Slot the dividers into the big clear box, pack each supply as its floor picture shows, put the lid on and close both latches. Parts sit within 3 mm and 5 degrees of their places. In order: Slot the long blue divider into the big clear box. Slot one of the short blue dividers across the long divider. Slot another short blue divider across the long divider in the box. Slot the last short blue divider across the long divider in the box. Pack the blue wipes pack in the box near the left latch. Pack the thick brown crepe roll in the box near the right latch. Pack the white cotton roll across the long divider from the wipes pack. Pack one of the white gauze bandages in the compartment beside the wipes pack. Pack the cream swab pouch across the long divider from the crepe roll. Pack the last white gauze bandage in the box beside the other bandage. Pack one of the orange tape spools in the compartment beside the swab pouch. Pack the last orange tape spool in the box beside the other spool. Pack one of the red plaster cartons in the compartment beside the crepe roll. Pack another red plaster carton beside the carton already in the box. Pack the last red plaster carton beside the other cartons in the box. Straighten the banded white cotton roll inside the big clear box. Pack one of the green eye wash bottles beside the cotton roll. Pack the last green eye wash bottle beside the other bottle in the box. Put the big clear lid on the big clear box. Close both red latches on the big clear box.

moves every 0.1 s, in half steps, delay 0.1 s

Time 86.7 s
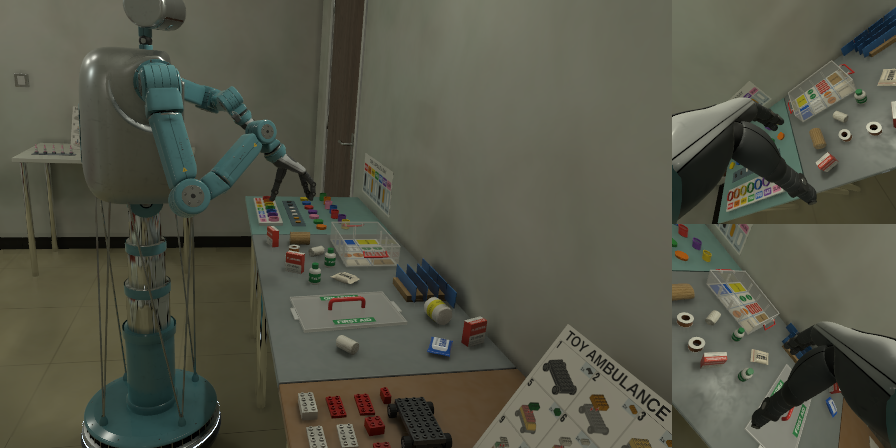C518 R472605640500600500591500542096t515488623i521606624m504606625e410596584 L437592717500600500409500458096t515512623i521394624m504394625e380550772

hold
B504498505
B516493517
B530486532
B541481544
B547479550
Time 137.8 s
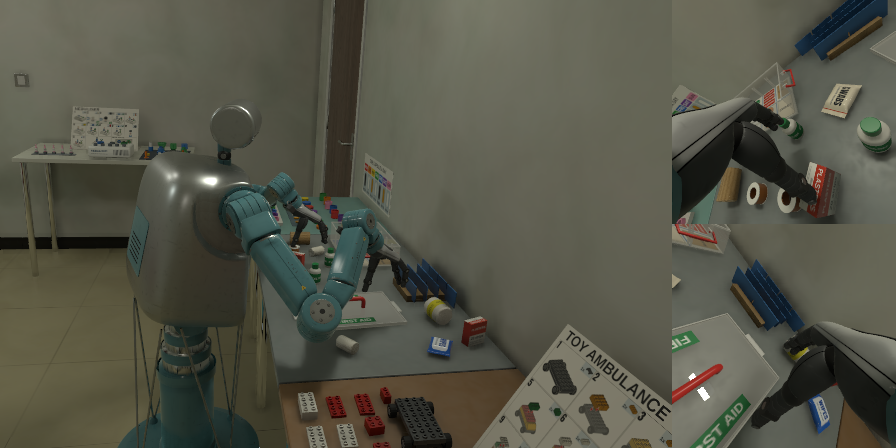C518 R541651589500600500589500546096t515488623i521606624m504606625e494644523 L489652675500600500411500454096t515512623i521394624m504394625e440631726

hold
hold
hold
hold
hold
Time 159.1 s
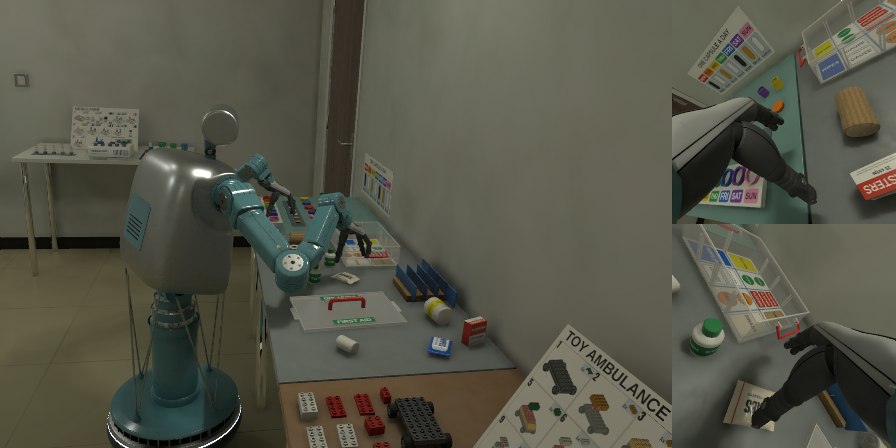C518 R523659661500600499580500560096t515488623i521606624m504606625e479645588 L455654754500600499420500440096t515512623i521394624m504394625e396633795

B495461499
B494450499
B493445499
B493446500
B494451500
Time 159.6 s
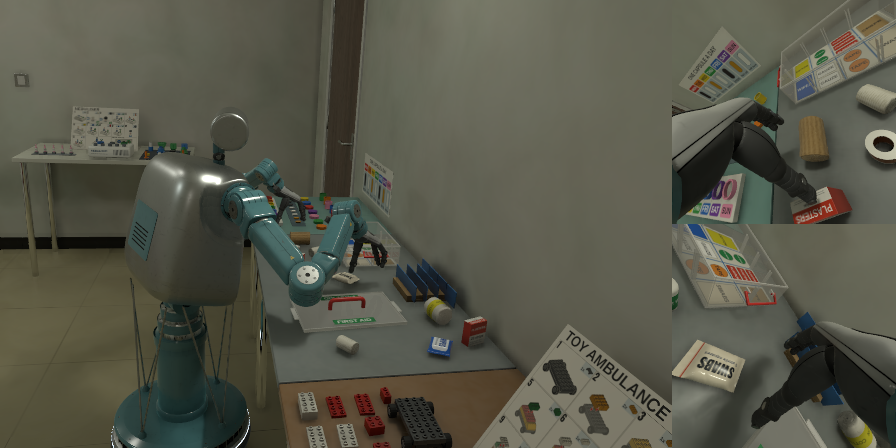C518 R536659638500600500580500560096t515488623i521606624m504606625e492645564 L468654731500600500420500440096t515512623i521394624m504394625e410633772

B496461500
B497475499
hold
hold
hold
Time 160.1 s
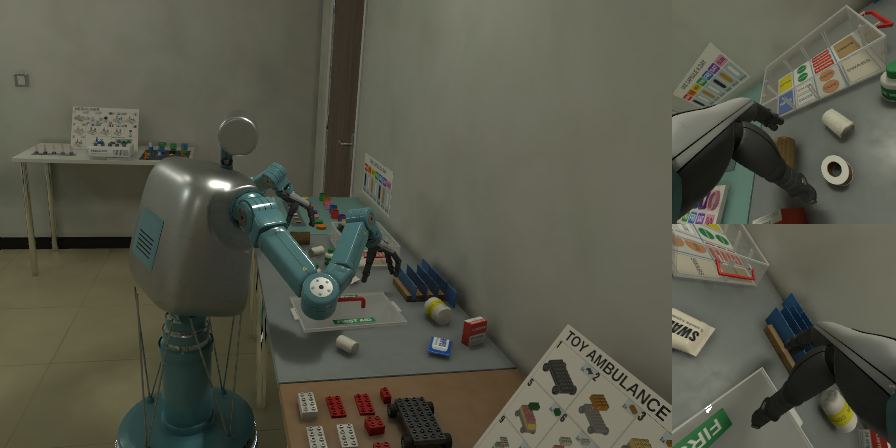C518 R542659628500600500580500560096t515488623i521606624m504606625e498645554 L474654721500600500420500440096t515512623i521394624m504394625e416633762

hold
hold
hold
hold
B499504500
B495516501
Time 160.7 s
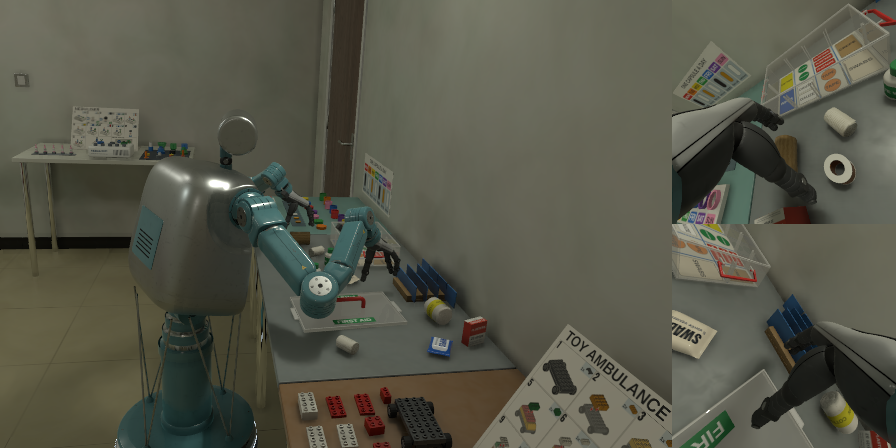C518 R542659628500600500580500560096t515488623i521606624m504606625e497645555 L474654721500600500420500440096t515512623i521394624m504394625e415633763

B491530501
B489538501
B489535501
B493523501
hold
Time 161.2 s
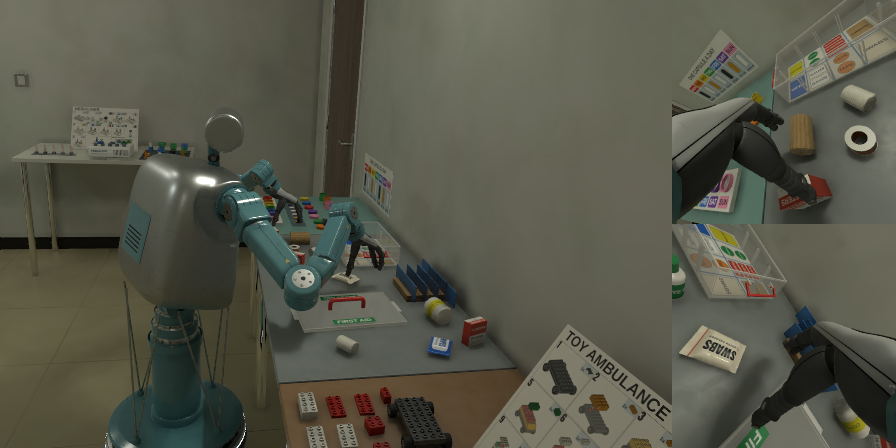C518 R528659639500600500580500560096t515488623i521606624m504606625e483645565 L459654732500600499420500440096t515512623i521394624m504394625e401633773

hold
hold
hold
hold
hold
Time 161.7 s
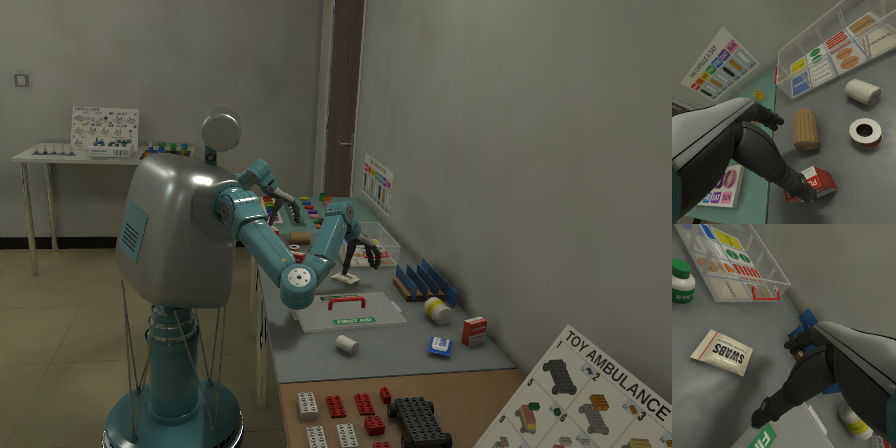C518 R528659639500600500580500560096t515488623i521606624m504606625e484645565 L459654732500600499420500440096t515512623i521394624m504394625e401633773

hold
B507503500
B520508500
B531513499
B535514499
B528511499
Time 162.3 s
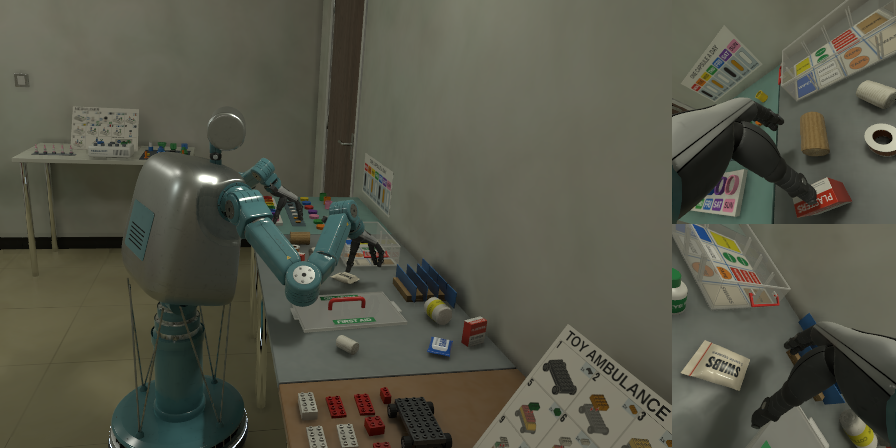C518 R534659650500600500580500560096t515488623i521606624m504606625e490645576 L466654743500600499420500440096t515512623i521394624m504394625e408633783

B514505500
hold
hold
hold
hold
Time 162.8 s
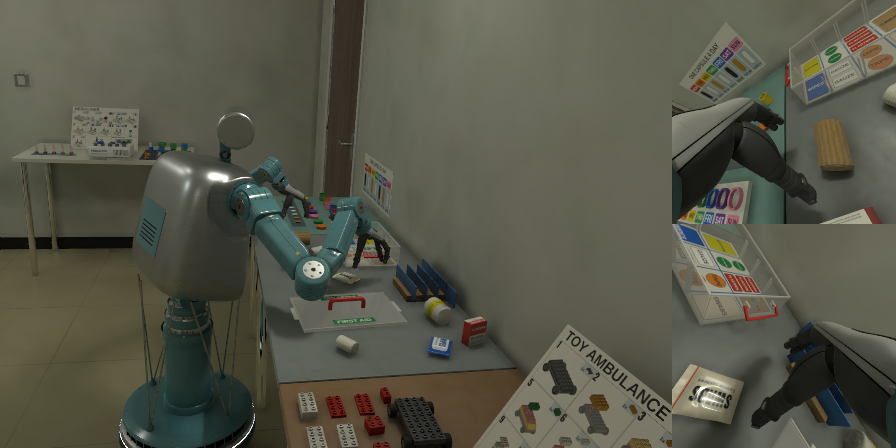C518 R536659653500600500580500560096t515488623i521606624m504606625e492645579 L468653745500600500420500440096t515512623i521394624m504394625e410633786

hold
hold
B500498496
B500493483
B499485465
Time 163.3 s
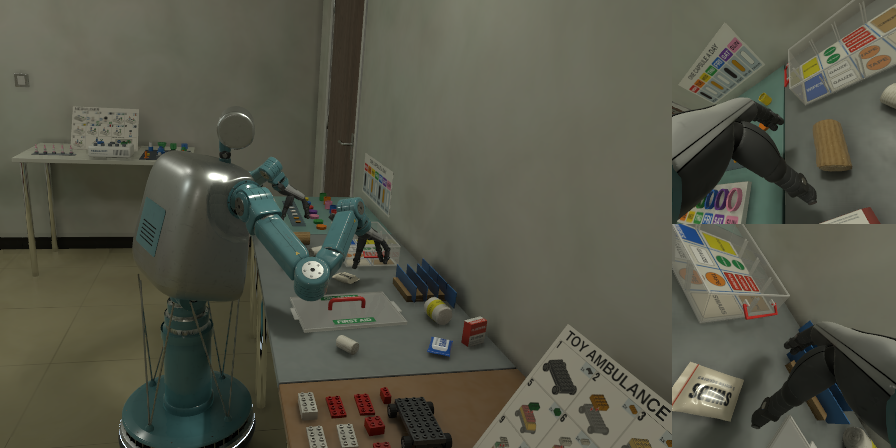C518 R536659649500600499581500558096t515488623i521606624m504606625e491645575 L470654743500600499419500442096t515512623i521394624m504394625e413633785

B498479451
B498476446
B498478450
B499484462
B499492481
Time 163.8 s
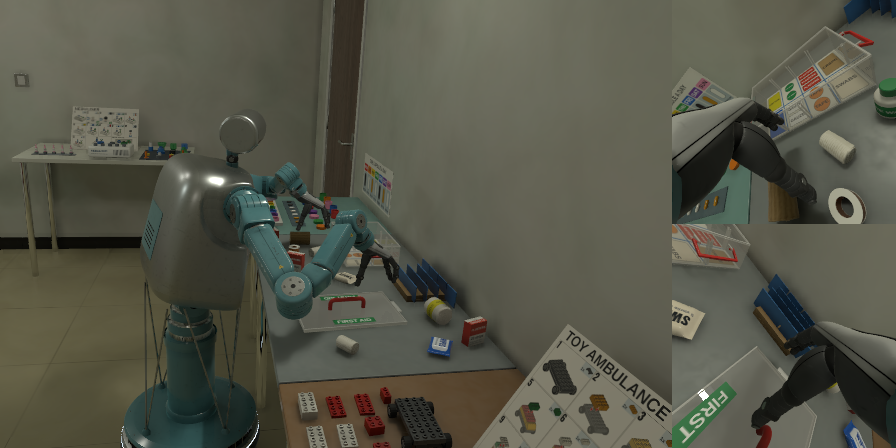C518 R538659611500600500590500543096t515488623i521606624m504606625e480645548 L490654716500600500410500457096t515512623i521394624m504394625e441633768

hold
hold
hold
hold
hold
hold
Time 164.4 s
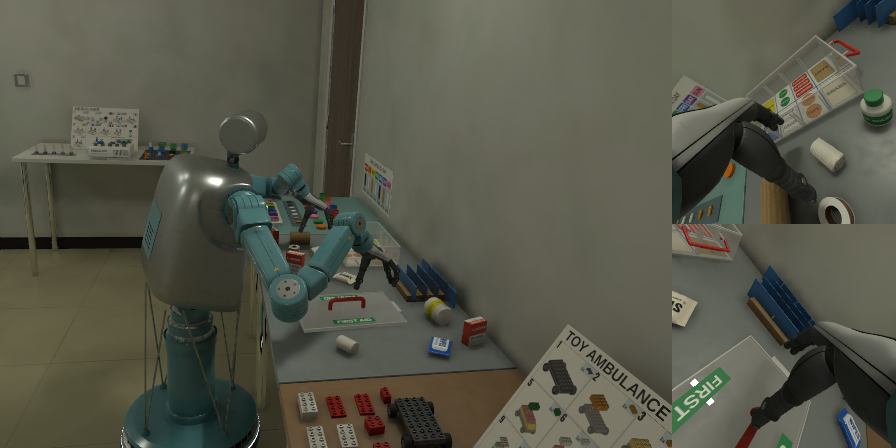C518 R538659611500600500591500542096t515488623i521606624m504606625e479645547 L490654715500600499409500458096t515512623i521394624m504394625e442633768

B500502500
B502511500
B505525500
B508539500
B510549500
B511553499
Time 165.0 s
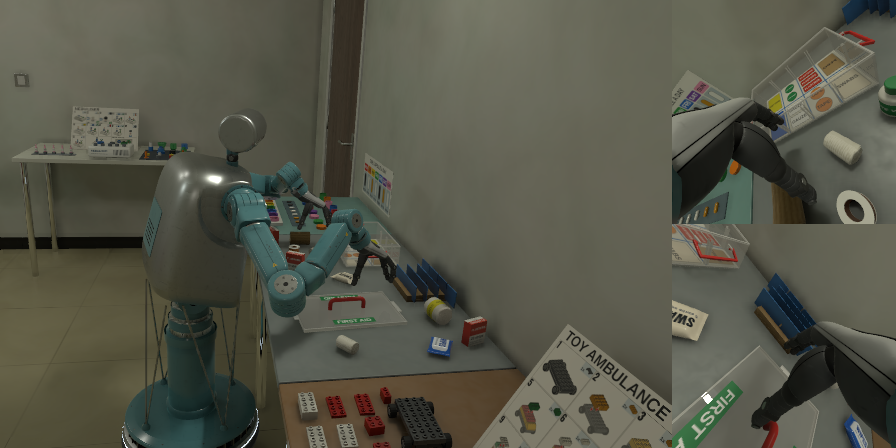C518 R535659623500600500591500542096t515488623i521606624m504606625e476645563 L487654728500600500409500458096t515512623i521394624m504394625e438633783

B510552499
B509544500
B506532500
B503517500
hold
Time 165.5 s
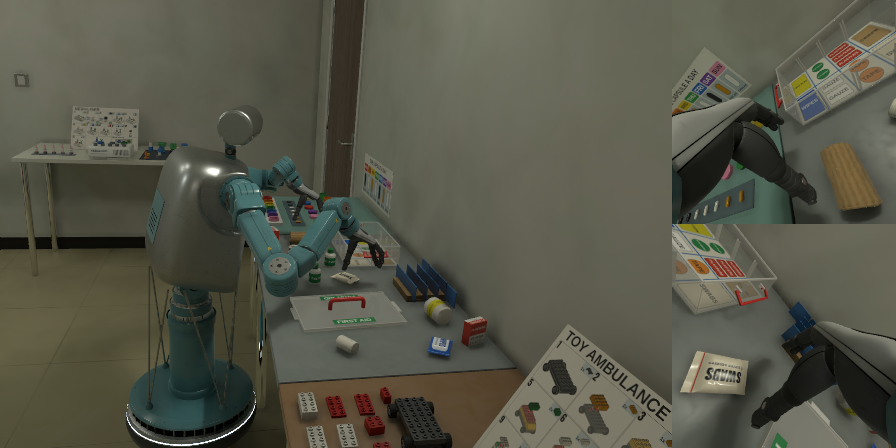C518 R529659647500600499591500542096t515488623i521606624m504606625e470645583 L482654752500600499409500458096t515512623i521394624m504394625e433633804

hold
hold
hold
hold
hold
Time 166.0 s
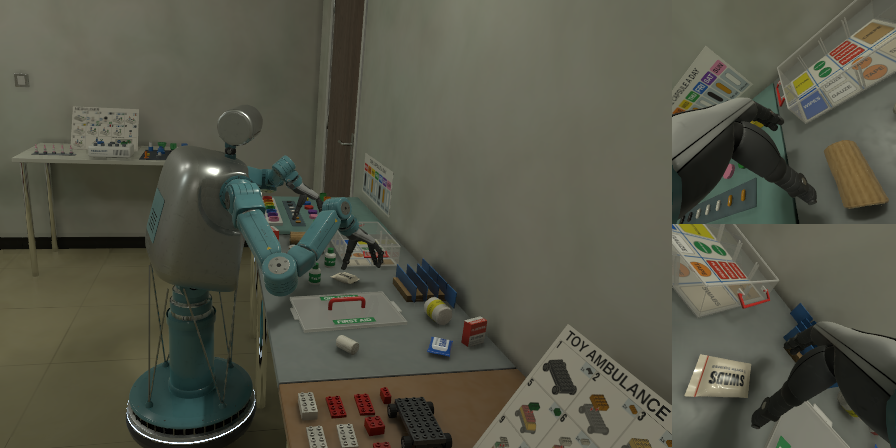C518 R529659646500600500591500542096t515488623i521606624m504606625e471645583 L482654751500600499409500458096t515512623i521394624m504394625e433633803

B500500501
B497496511
B493490528
B490484545
B488481554
B488481554
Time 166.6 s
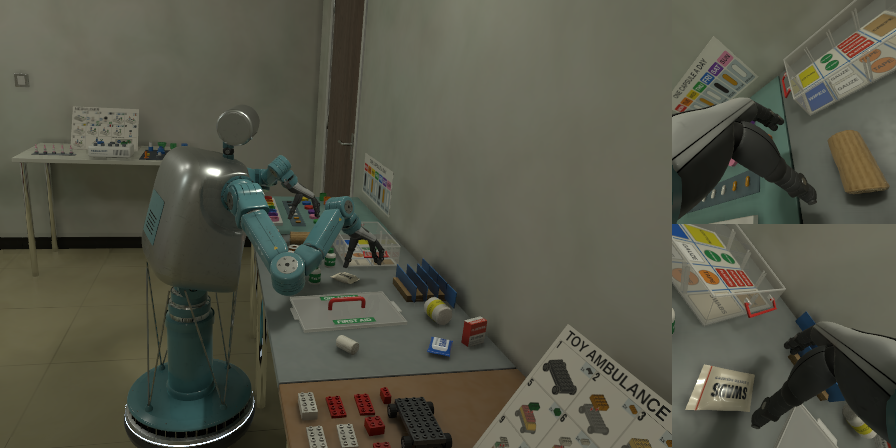C518 R531659657500600500585500553096t515488623i521606624m504606625e481645587 L472654755500600499415500447096t515512623i521394624m504394625e417633801

B490484544
B494490527
hold
hold
hold
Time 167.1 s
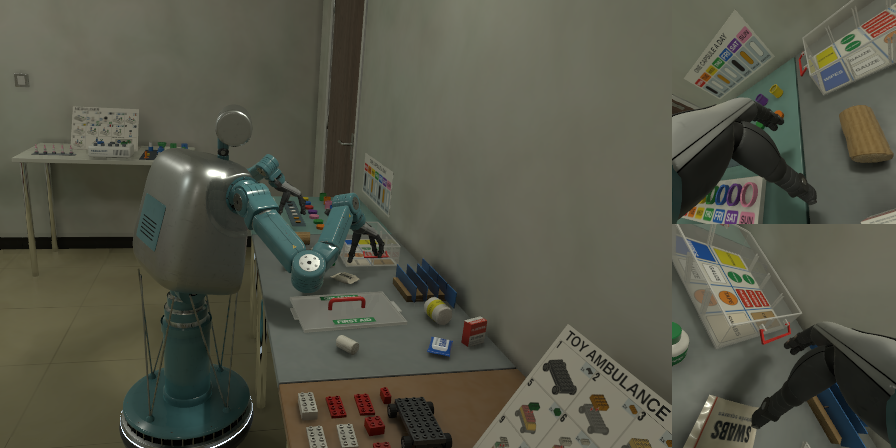C518 R532659665500600500580500560096t515488623i521606624m504606625e489645591 L464654757500600499420500440096t515512623i521394624m504394625e406633798

hold
hold
R500478500 L500490500
R500456500 L500482500e505480504
R500450500 L500486500e503480505
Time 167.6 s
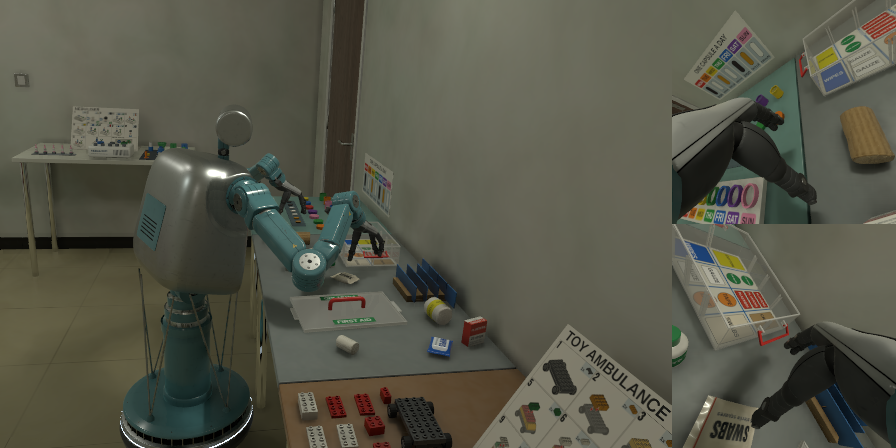C518 R532655665500600500580500560096t515488623i521606624m504606625e491642591 L464652757500600499420500440096t515512623i521394624m504394625e407632799

R500460500
R500476500
hold
hold
hold
B499504500
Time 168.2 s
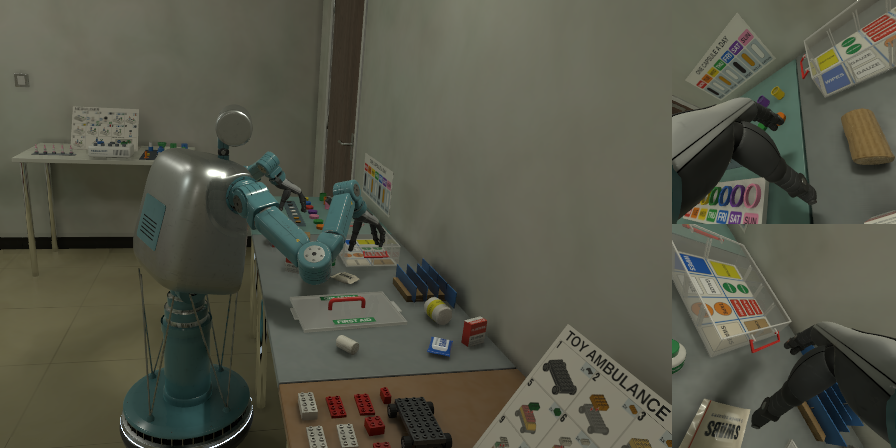C518 R532649665500600500580500560096t515488623i521606624m504606625e493638591 L464651757500600500420500440096t515512623i521394624m504394625e407630799

B496516500
B492530500
B490536501
B491531501
B495517500
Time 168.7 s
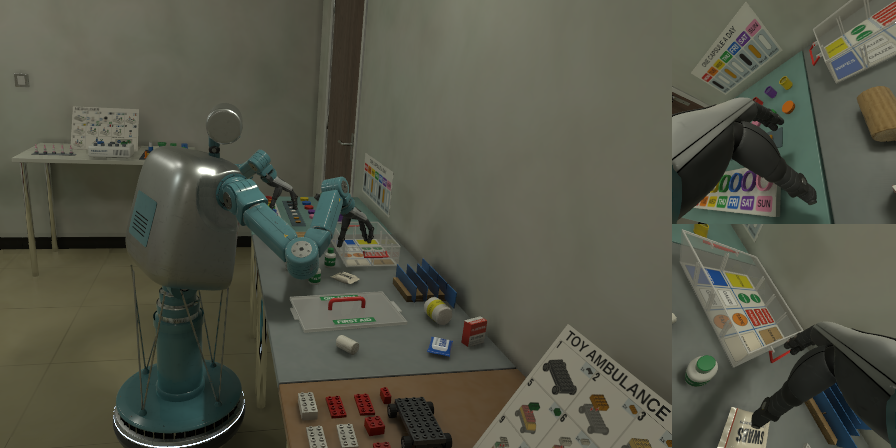C518 R520649675501600500580500560096t515488623i521606624m504606625e482639600 L451651767500600499420500440096t515512623i521394624m504394625e395630808

L503500497
hold
hold
hold
hold
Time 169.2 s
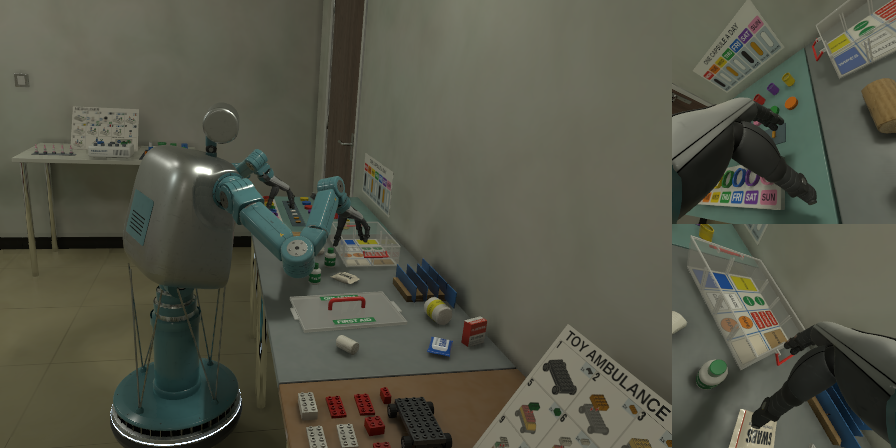C518 R520649674500600500580500560096t515488623i521606624m504606625e481639601 L452651767500600499420500440096t515512623i521394624m504394625e394630809

hold
B501501498
B508503486
B518507468
B528511453
B532513446
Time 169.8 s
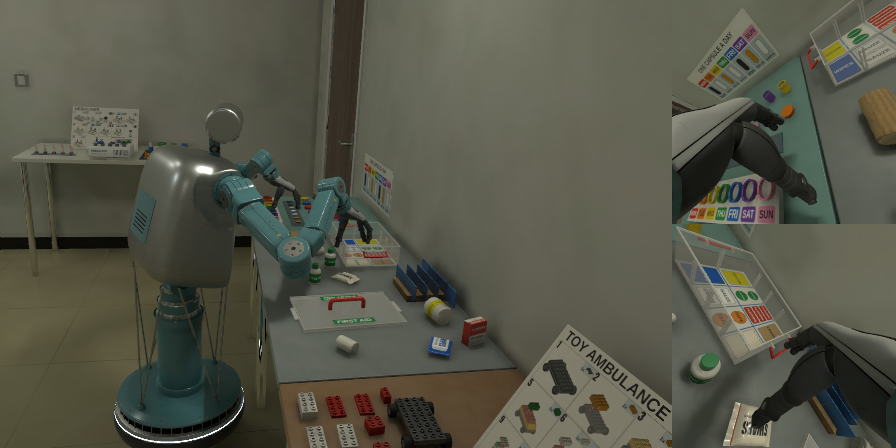C518 R523649668500600500585500553096t515488623i521606624m504606625e478639598 L463651766500600500415500447096t515512623i521394624m504394625e409630812

B531512447
B525510457
B515506475
hold
hold
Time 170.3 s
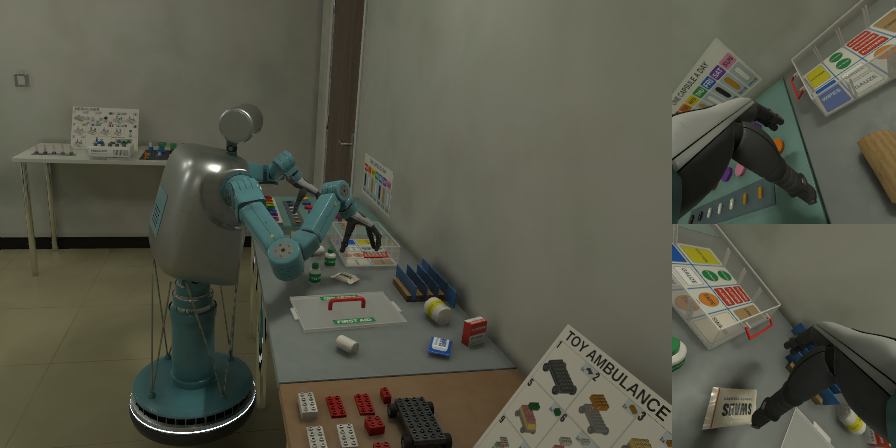C518 R527649659500600500591500542096t515488623i521606624m504606625e473639595 L480651764500600499409500458096t515512623i521394624m504394625e433630816

hold
hold
hold
hold
L500490500
L500482500e506480502
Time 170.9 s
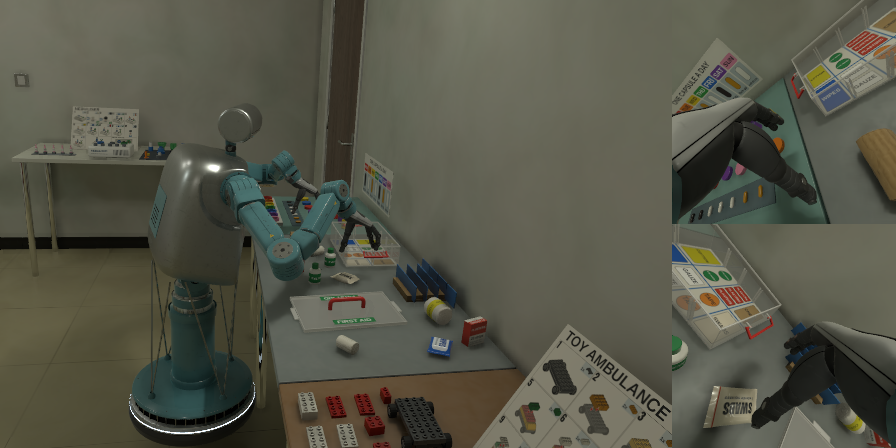C518 R527649658500600500591500542096t515488623i521606624m504606625e473639595 L480651763500600499409500458096t515512623i521394624m504394625e432630816

L500486500
hold
L500500500
hold
B500500499
B501500489
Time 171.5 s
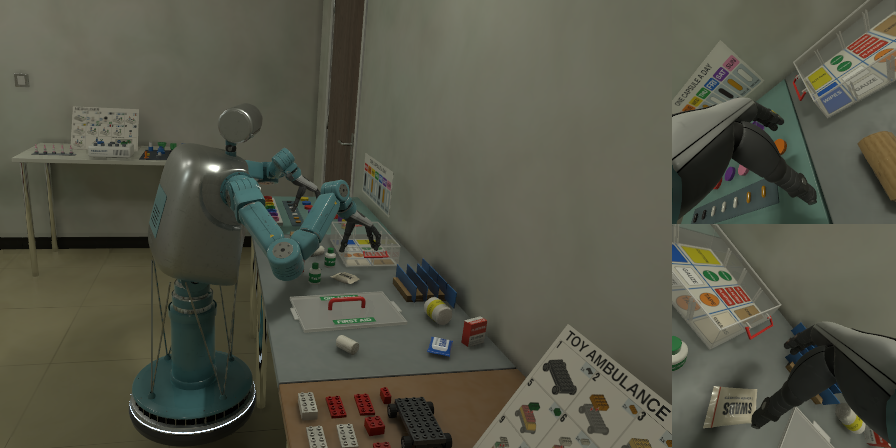C518 R527649658500600500591500542096t515488623i521606624m504606625e473639595 L480649763500600499409500458096t515512623i521394624m504394625e433628816

B502500472
B503500456
B504500447
B504501447
B504501455
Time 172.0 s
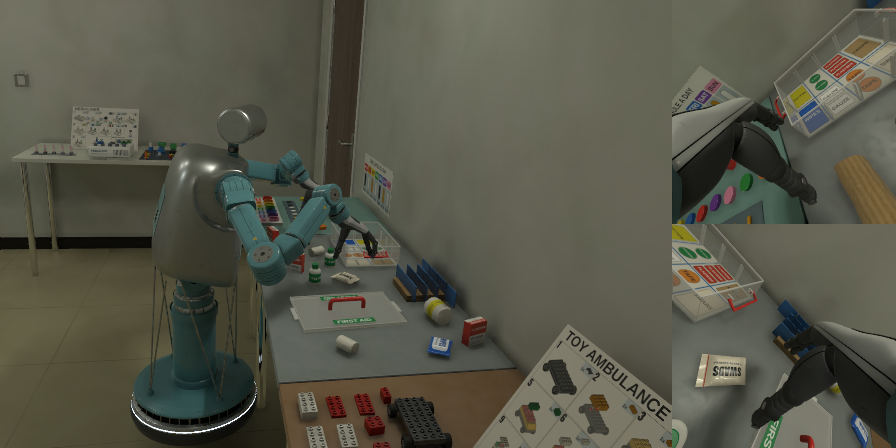C518 R521649636500600500596500527096t515488623i521606624m504606625e457639582 L491649747500600499404500473096t515512623i521394624m504394625e453628807

B503500471
hold
hold
hold
hold
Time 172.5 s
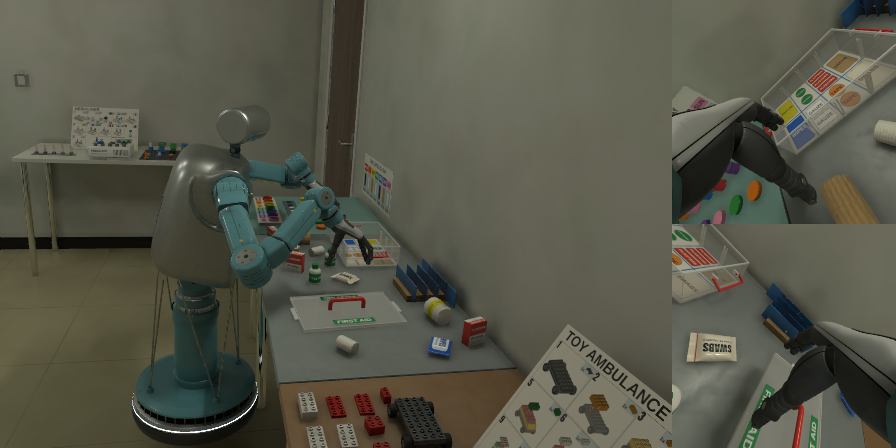C518 R518649630500600500598500522096t515488623i521606624m504606625e452639579 L494649742500600499402500478096t515512623i521394624m504394625e460628804

hold
B500498500
B501488500
B501475500
B502467501
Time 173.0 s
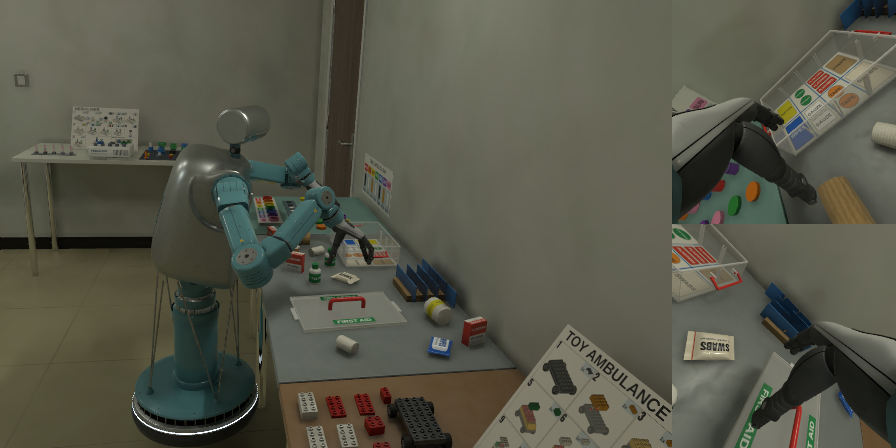C518 R520649623500600499598500522096t515488623i521606624m504606625e454638574 L496649736500600499402500478096t515512623i521394624m504394625e461628799

B502471501
B501485500
hold
hold
hold
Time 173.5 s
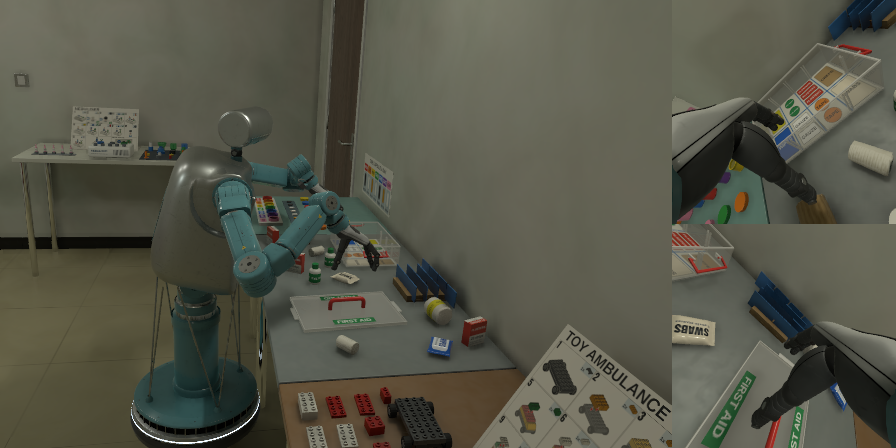C518 R522649618500600500598500522096t515488623i521606624m504606625e456639566 L498649730500600499402500478096t515512623i521394624m504394625e463628792

hold
hold
hold
B499498503
B494490513
B487478528
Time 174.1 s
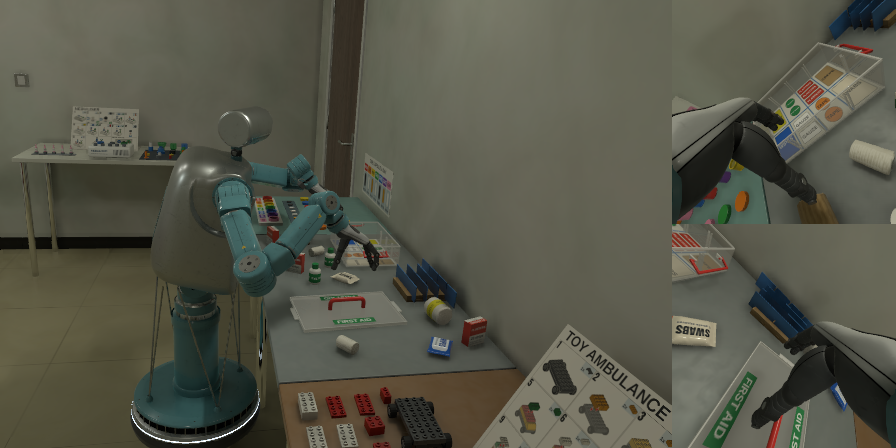C518 R522649618500600500597500523096t515488623i521606624m504606625e457639566 L497649730500600499403500477096t515512623i521394624m504394625e461628791

B480466543
B475457555
B472452563
B471449566
B472448566
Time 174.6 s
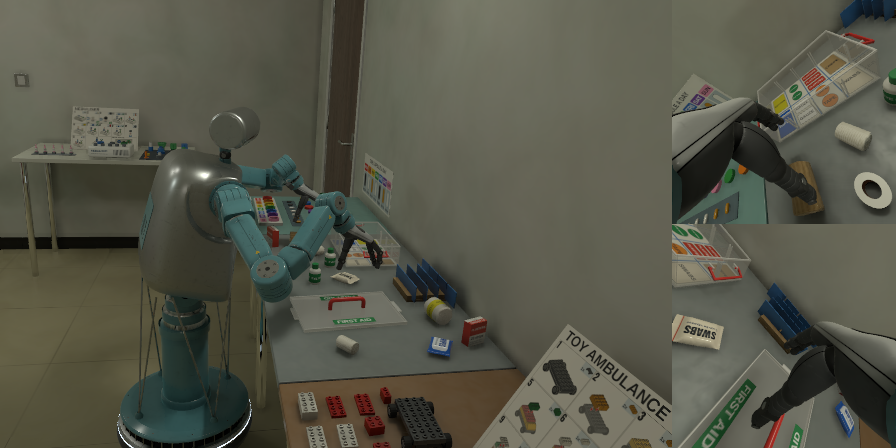C518 R526649622500600499590500543096t515488623i521606624m504606625e474638557 L477649726500600499410500457096t515512623i521394624m504394625e430628778

B473452562
B476459554
B481468542
B488478529
B495490513
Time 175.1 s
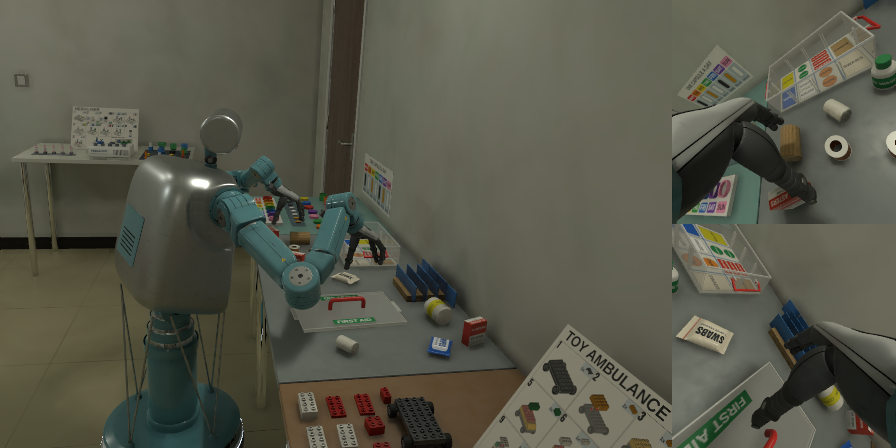C518 R529649625500600500580500559096t515488623i521606624m504606625e490638552 L462649718500600500420500441096t515512623i521394624m504394625e405628761

hold
hold
hold
hold
hold
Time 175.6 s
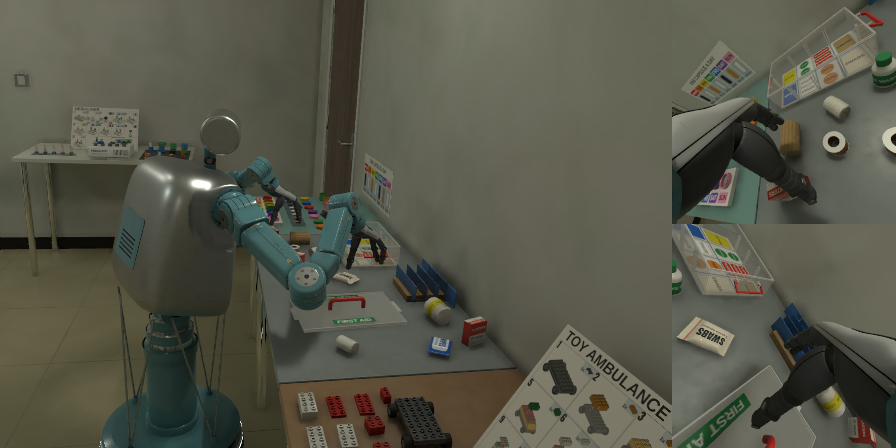C518 R530649625500600500580500560096t515488623i521606624m504606625e490639552 L462649718500600499420500440096t515512623i521394624m504394625e405628761

hold
B502493500
B507480501
B511466501
B512461501
B510467501
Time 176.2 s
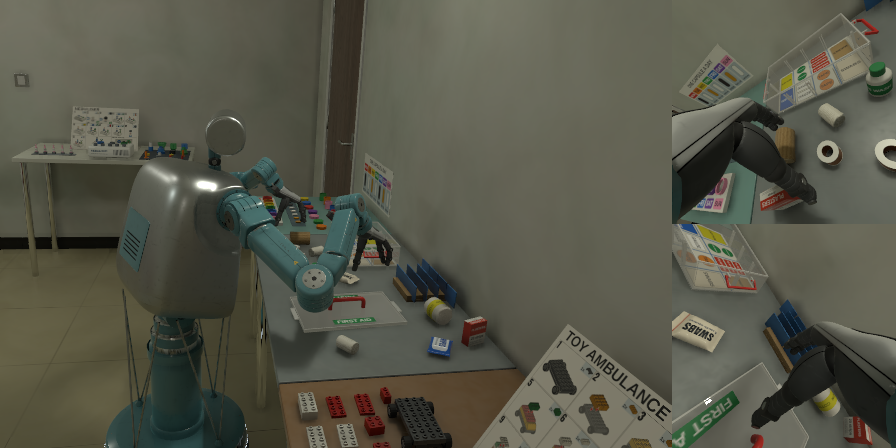C518 R541649618500600500580500560096t515488623i521606624m504606625e501639545 L473649711500600499420500440096t515512623i521394624m504394625e415628753

B505482501
hold
hold
hold
hold
